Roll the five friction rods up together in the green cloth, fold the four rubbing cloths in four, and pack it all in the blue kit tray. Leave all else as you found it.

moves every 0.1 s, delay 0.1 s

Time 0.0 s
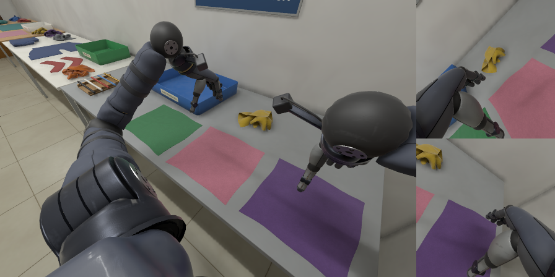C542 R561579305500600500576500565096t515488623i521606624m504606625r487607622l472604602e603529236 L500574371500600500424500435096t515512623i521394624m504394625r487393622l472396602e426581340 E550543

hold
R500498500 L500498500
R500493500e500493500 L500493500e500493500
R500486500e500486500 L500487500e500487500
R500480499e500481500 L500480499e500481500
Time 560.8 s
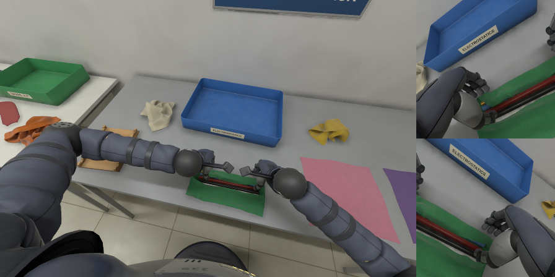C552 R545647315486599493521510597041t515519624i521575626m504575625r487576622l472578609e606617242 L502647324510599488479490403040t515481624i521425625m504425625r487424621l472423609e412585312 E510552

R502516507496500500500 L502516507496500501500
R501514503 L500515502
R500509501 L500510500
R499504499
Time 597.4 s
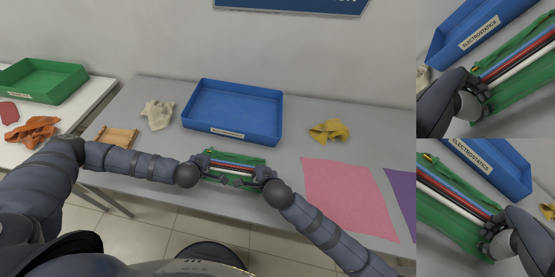C552 R546657316496600504521497598010t515534625i521560626m504559626r488560622l472562609e602620235 L498656326506600502479503402009t515465624i521441625m504441625r487440622l472438609e410591307 E510552

Rt499500500
hold
R500501500
Rm499501500 L500502500
R500502500
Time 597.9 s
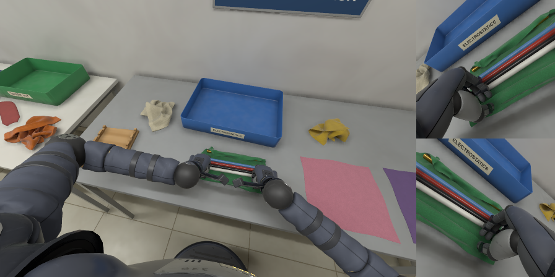C552 R546657316496600504521497598010t515534625i521560626m504559625r488560622l472562609e602620235 L498656326506600502479503402009t515465624i521441625m504441625r487440622l472438609e411592307 E510552

L500502500m500498501
L500503500
hold
hold
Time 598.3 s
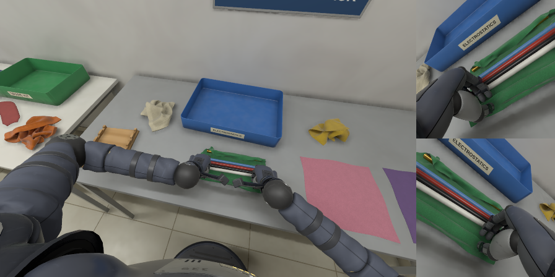C552 R546657316496600504521497598010t515535624i521560626m504559625r488560622l472562609e602620236 L498657326506600502479503402009t515465624i521441625m504442625r487440622l472438609e411592307 E510552

Rt500497500i500502500m500503500r500502500l500502500 Lt500503500i500498500m500495501r500498500l500498500
Lm500494502
R500502500t500496500m501503500l500502500 L500502500t500502500i500498500
Lm500495502
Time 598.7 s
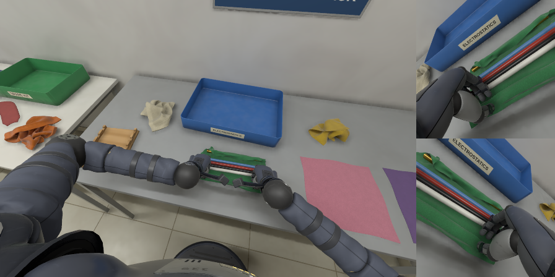C552 R546657316496600504521497598012t515534624i521561626m504562625r488562622l472563609e602620236 L498657326506600502479503402013t515468624i521439625m504439625r487438622l472436609e411592307 E510552

Rt500494500i500502500m501504500r500502500l500503500 Lt500502500i500497500m500493501r500497500l500497500
R500502499t500493500m500504500 L499503499
R500502498t500491501i500504500m500506500r500504500l500504500 L499503498t500504500i500496500m500492500r500496500l500496500
R499502497t500492501 L499502498
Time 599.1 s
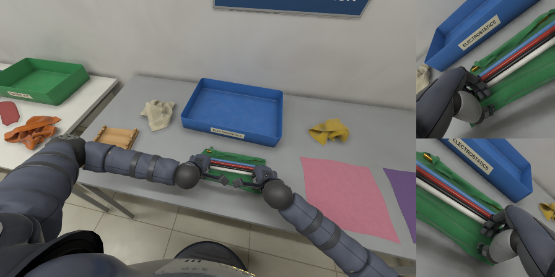C552 R546657315496600504521497598019t515530623i521563626m505566625r488564622l472566609e602620235 L498657326506600502479503402019t515470624i521436625m504434626r487435622l472433609e410592307 E510552

R499502497t500490501i500505500m500504500r500505500l500504500 L499502498t500504500i500496500m500493500r500496500l500496500
R499502497m500501500 L499502498t500504500
R500502496t500489500i500504499m500502500r500504500l500504500 L499503498t500505500i500496500m500494500r500496500l500496500
R500503496 L499503497i500497500l500497500
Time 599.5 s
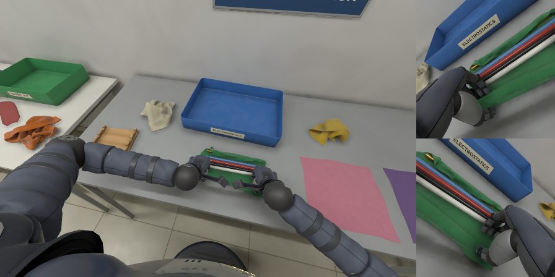C552 R545657314496600504521497598030t516524624i521568626m504569625r488569622l472571609e603620234 L497657324506600502479503402030t515474624i521432625m504428625r487431622l472429609e410592306 E510552

R499503497t499490500i500504500m500504500r500504500l500505500 Lt500505500i500496500m500495501r500496500l500496500
R499503497t499492501 L500503497t500505500i500497500l500497500
R499503496t499491501i500505501m500505501r500504500l500504500 L500503497t500508500i500496500m500496500r500495500l500496500
R500503496i500503500m499504500 L499503496t500508500i500497500r500497500l500497500
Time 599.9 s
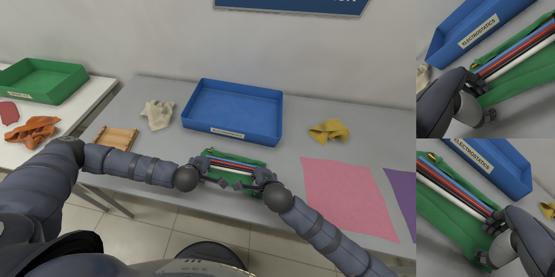C552 R545657313496600504521497598040t515518624i521573625m504573625r488574622l472576609e603621234 L497657324506600502479503402037t515478624i521427625m504423626r487427622l472425609e410593306 E510552

R500504496t499491500i500504500m499505500r500504500l501504500 L499503496t500510501i500496500m500496500r500496500l500495500
R500504496m500504500 L499503497t500509501i500497500
R499503496t499489500i500504500m500506500r500505500l500504500 L499503497t500511500i500495500m500496500r500496500l500496500
R499503496l500503500 L499503496t500511500i500497500m500499500
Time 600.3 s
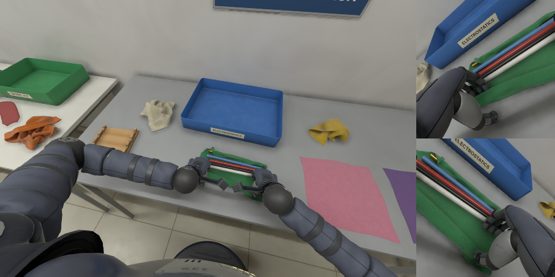C552 R545657312496600504521497598049t515514624i521577625m504578625r488578622l473580609e603621233 L497657323506600502479503402047t515483624i521423625m504419625r487422622l472420609e410593306 E510552

R499503496t499489500i500505500m500506500r500504500l500504500 L499503496t500512500i500496500m500499500r500495500l500496500
R500504496m500505500l500503500 L499503496t500509500i500497500
R500504496t499491500i500505500m500506500r500504500l500503500 L499503496t500509500i500495500m500498500r500496500l501497500
R499503496i500503500l500503500 L499503496i500497500m500497500r500497500l500497500
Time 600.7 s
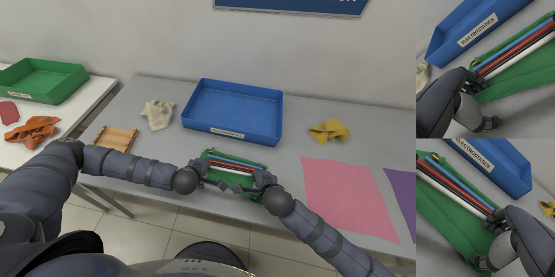C552 R545657311496600504521497598061t515507624i521582625m504585625r488582622l472585609e603621232 L497657321506600501479503402060t515493624i521418625m504417625r487417622l472415609e410593305 E510552

R499504496t499491500i500504500m501506500r500505500l500504500 L499503497t500507500i500496500m500495500r500496500l501498500
R499504496 L499503497m500496500l500498500
R500503496t500492500i500504500m500506500r500504500l500503499 L499503496t500506500i500496500m500494500r500496500l501498500
R500503496m500504500 L499503496i500497500m500495500l500497499
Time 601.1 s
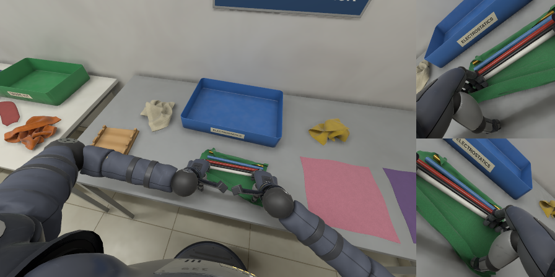C552 R544657310496600504521497598071t515502624i521587625m504591625r488588622l472590609e603621231 L497657320506600501479503402070t515498624i521414625m504412625r487413622l473411609e409594305 E510552

R500503496t500493499i500504500m500505500r500504500l500504498 L499502496t500505499i500495500m500493500r500495500l500495498
R499503496 L499503497
R499503497t499493499i500504500m500505500r500504499l499507498 L499503497t501505499i500496500m500494500r500496500l499494498
R500503497m500503500l499506498 L499503497t501503500m500495500
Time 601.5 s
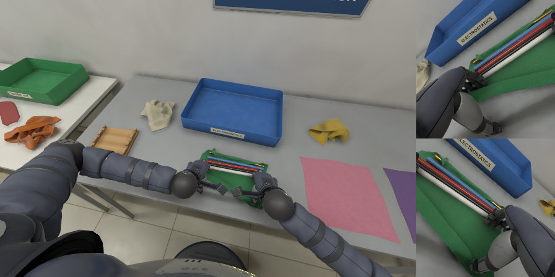C552 R544657308496600504521497598081t515497624i521591626m504596625r488592622l473590609e603621231 L496657319506600502479503402080t515503623i521408625m504406625r487408622l473409608e409594305 E510552

R500502497t500494499i500505500m500503500r500505500l500506498 L499503497t501504500i500496500m500494500r500496500l499495498
R500502496t500496499i500503500m500501500 L499503497
R499503496m500499500r500502500 L499503497m499497501
Rt499499500m500498500 L499503497t500501501m499499501
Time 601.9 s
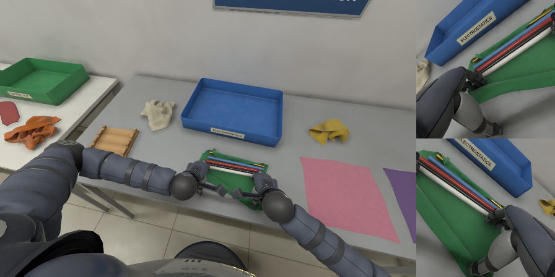C552 R544657307496600504521497598089t515493623i521596626m504598625r487597622l473596607e603621230 L496657318506600502479503402089t515506624i521404625m504400625r487404622l472403606e409594304 E510552

R500503498t499500500 Lt500500501
R500503498t499501501 L499503499t500497501i500501500m500499500r500502500l500501501
Lt500489501i500504500m500503500r500504500l500503501
Rt499501500 Lt500481501i499508501m500506500
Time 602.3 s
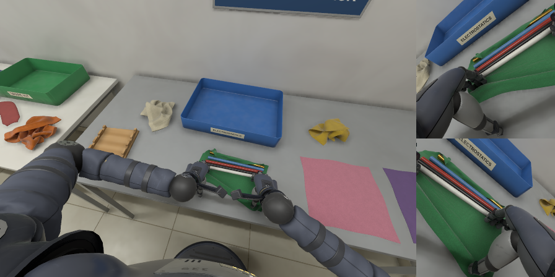C552 R544657307496600504521497598086t515495624i521596626m504597625r487597622l473596607e603621230 L496657317506600502479503402089t515506625i521405625m504398625r487405622l472404607e409595304 E510552

Rt499501500 Lt501476501i499510501m500507501
Lm500506501r500501500
Rt499501500 Lt500505499i500492499m500501500r500496500l500496499
Lt500511499m500499500
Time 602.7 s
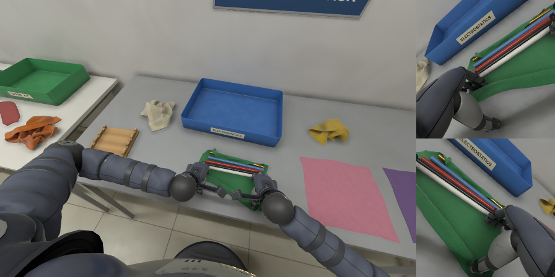C551 R544657307496600504521497598085t515496624i521596626m504597625r487597621l473596607e603621230 L496657317505600501478502402068t515493626i520414626m504405626r487407622l472406607e409594305 E510552

Lt500513498
Lt500511498
Rt500502500 Lt500507498m500498500
Rt500502500 Lt500503499
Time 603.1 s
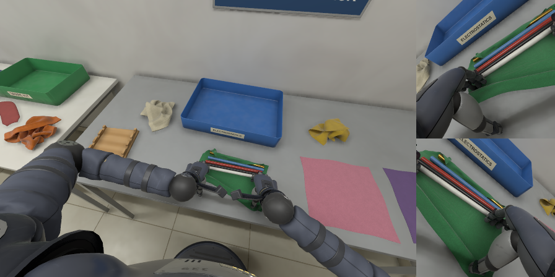C552 R544657307496600503521498598085t515496624i521596626m504597625r487597621l473596607e603621230 L496657317506600502479503402087t515506624i521404625m504404625r487403622l472403606e409595304 E510552

R501504501499500501500t500502500 Lt500501500
R501504501498500501500t500503501 Lt500499500
Lt500498501
R501503500499500500500t499500501i500502500m500502501r500502500l499503499 Lt500497501
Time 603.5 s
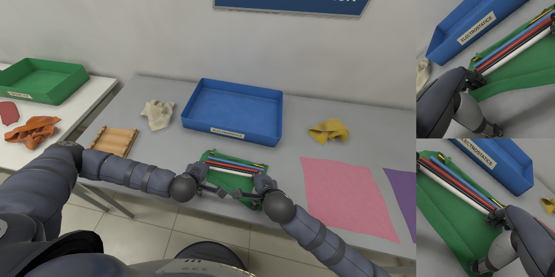C552 R544657307495600502521499598084t515497624i521596626m504596625r487597621l473596607e603621230 L496657317506600502479503402089t515508623i521404625m504404625r487403622l472403606e409595304 E510552

R501504500t499499500m500503501 Lt500496501m499499501
R501504499t499496500i500504500m500505501r500504500l499504498 Lt500496501
Lt500496501
R500505498t500494499i500503500m499507500r500504500l500503498 Lt500495501
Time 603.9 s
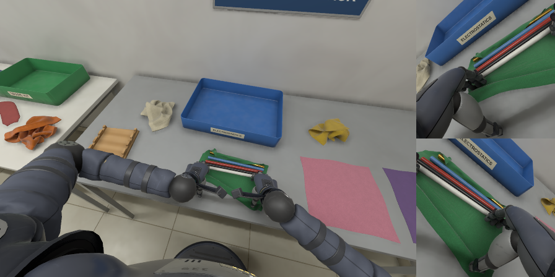C551 R544657307495600502521499598088t515496625i521600626m504599625r487600622l472599605e603621230 L496657317506600502479503402087t515506624i521404625m504403625r487403622l472403606e409595304 E510552

R500505497t500494498m499507500 L500503501
R500504497t500492497i500503499m499509499r500503500l500503499 Lt500495501
R501504498m500507500 Lt500494501
R501503499t500497499i500503499m500506500r500503500l500502499 Lm500501500
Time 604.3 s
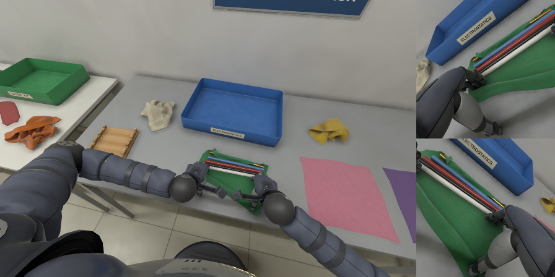C551 R543657306495600502521499598096t515489623i521602625m504607625r487604622l472603603e603621229 L496657317506600502479503402086t515505624i521404625m504403625r487403622l472403606e409595304 E510552

R500503498 Lt501494501
Rt500501501m500501501r500502500
R500503499 Lt501494501
R500503499m500498501 Lt501493501
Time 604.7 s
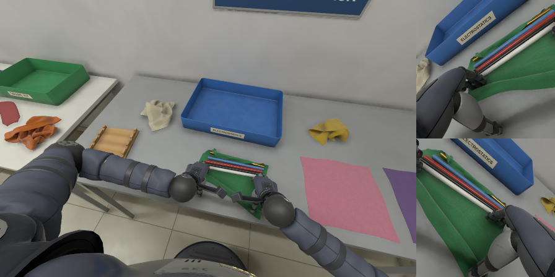C551 R543657305495600502521499598096t515487623i522605625m504611625r487607622l472604602e603621228 L496657317505600502479503402086t515504624i521404625m504403625r487403622l472403606e409595304 E510552

Rm500496500
Rm500495501 Lm500502501
Rt501500500m500494501
Rm500493501
Rm500493501 L500502501t500497500m500501500
Rm500493502 L500499501
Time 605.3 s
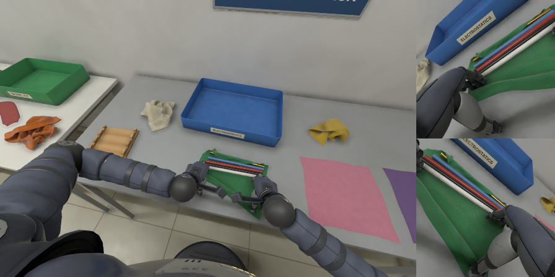C552 R543657305495600502521499598096t515488623i522605624m504609624r487607622l472604602e603621228 L496657317505600502479503402083t515502625i521404625m504403626r487403622l472403606e409595304 E510552

Rm500493502 L500495501t500499500r500501500l500501500
L500491501m500501500
Rm501493501 L500490501501500500500t499500500i500501500m500500499r500504500
L499492501501500501500t500494501i500504501m500501500r500506500l500504502
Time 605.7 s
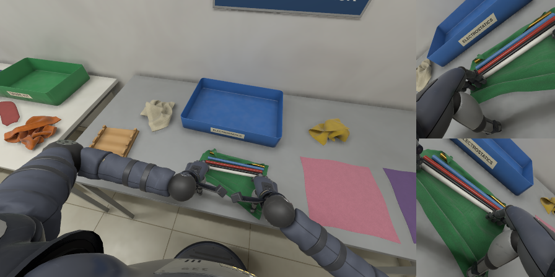C552 R543657305495600503521498598096t515488623i522605624m504607625r487607622l472604602e603621228 L496654317505600502479503402081t515501624i521404625m504405625r487405622l472404606e409594304 E510552

L498495502501500502500t500496500i500505500m500505500r500503500
Rm500495502 L496496504501500502500r500503500
L495497506502500502500t500498499i500503499m500505500r500504500l501504501
L494498507502500502500t500500499i501500500m500501500
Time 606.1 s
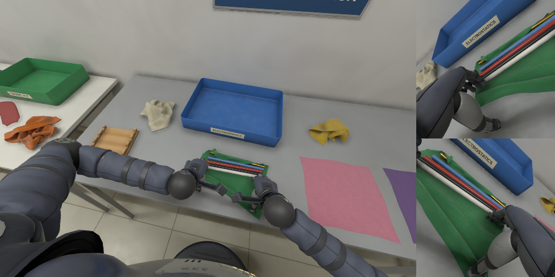C552 R543657305495600503521498598096t515488623i522605624m504606625r487607622l472604602e603621228 L494652319503600504479505402071t515496624i521410625m504410625r487410622l472409608e408592305 E510552

L494498507501500502500t500495500i500503500m500502500r500504500l500504501
L494498507501499502500t500496500i500505500m500505500
Rm500496501 L494499507501499502500t500494500i500504500m500502500r500504500l500503500
L495499507501500502500t500499500m500501500r500501500l500501500
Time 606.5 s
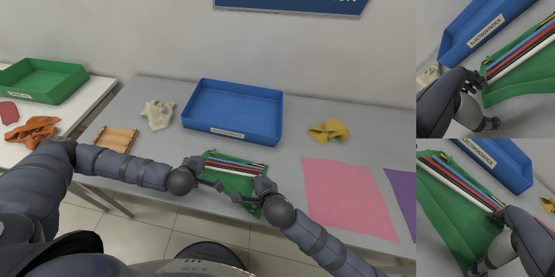C552 R543657305495600503521498598096t516488623i522605624m504606626r487607622l472604602e603621228 L491651322500600506479506402063t515491624i521414625m504413625r487415622l472413609e407591305 E510552

L496499508501500502500t500495500i500505500m500505500r500505500l500505500e499494503
L497499509502500502500m500505500l500504500e500495503
L498500509501500502500t500495500i500510500m500510500r500505500l500505500e501496503
Rm500497501 L500500509t500496500i500505500m500505500r500505500l500505500
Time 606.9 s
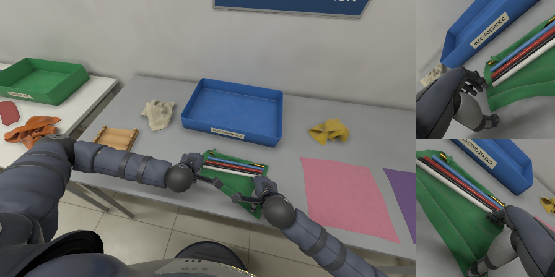C552 R543657305495600503521498598096t516488623i522605624m504606626r487607622l472604602e603621228 L490651325497600508479507402052t515487624i521420625m504419625r487420622l472418609e407589306 E510552

L502500509499500501500t500491500i500509500m500509500r500506500l500505500
L503501510498500501500t500490500i500505500m500505500r500506500l500505500
L502501509498500500500t500497500i500505500m500505500r500506500l500505500
L501500505499500500500t500497500i500503500m500504500r500505500l500505500
